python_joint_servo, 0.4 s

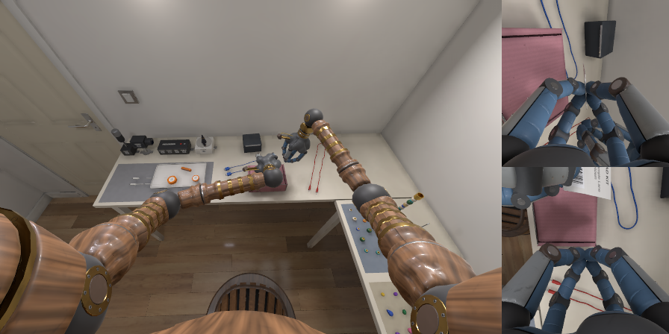R joints 27 48 -56 67 54 -95 64, 784 -153 154, -7 26 -96, 77 -60 -22, 9, tips 0 -14 178, 10 -1 178, 0 14 177, -10 -1 178. L joints 26 42 -94 98 -10 -84 -54, 745 -24 171, 79 10 -61, 33 76 56, 3, tips 0 12 177, 11 0 176, -1 -11 176, -13 1 175. Torso joints 568. Base. Camera 113 3 944, 60 5 -80, 8 -100 0
right.servo_j([0.464, 0.845, -0.970, 1.177, 0.941, -1.660, 1.120])
right.gripper.move(0.009)
right.move_thumb(0.000, -0.014, 0.178)
right.move_index(0.010, -0.001, 0.178)
right.move_middle(0.000, 0.014, 0.177)
right.move_ring(-0.010, -0.001, 0.178)
left.servo_j([0.459, 0.729, -1.638, 1.716, -0.180, -1.463, -0.941])
left.gripper.move(0.003)
left.move_thumb(0.000, 0.012, 0.177)
left.move_index(0.011, 0.000, 0.176)
left.move_middle(-0.001, -0.011, 0.176)
left.move_ring(-0.013, 0.001, 0.175)
torso.move(0.568)
base.move(0.000, 0.000, 0.000)

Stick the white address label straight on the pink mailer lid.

right.servo_j([0.335, 0.904, -1.034, 1.201, 0.880, -1.725, 1.297])
right.gripper.move(0.005)
right.move_thumb(0.000, -0.011, 0.177)
right.move_index(0.006, -0.001, 0.176)
right.move_middle(0.000, 0.013, 0.176)
right.move_ring(-0.008, -0.002, 0.176)
left.servo_j([0.448, 0.681, -1.719, 1.721, -0.269, -1.490, -0.877])
left.gripper.move(0.000)
left.move_thumb(0.000, 0.009, 0.176)
left.move_index(0.008, 0.000, 0.175)
left.move_middle(0.000, -0.007, 0.174)
left.move_ring(-0.013, 0.000, 0.175)
